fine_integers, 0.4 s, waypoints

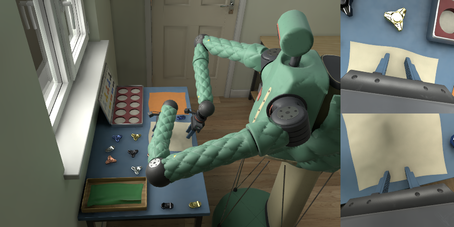R 482 -139 21, 42 6 -91, 14 -99 0, 40. L 679 -111 22, 42 6 -91, 13 -99 0, 41. Base. Camera 427 1175 1217, 10 -77 -63, -99 -14 2
48184,-13874,2057,-30305,-2066,-6763,3990,67934,-11112,2165,-30341,-2063,-6716,4058,0,0,0

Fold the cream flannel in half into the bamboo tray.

48395,-13845,1593,-30304,-2065,-6765,3990,68224,-11120,1620,-30340,-2062,-6717,4058,-2,3,0
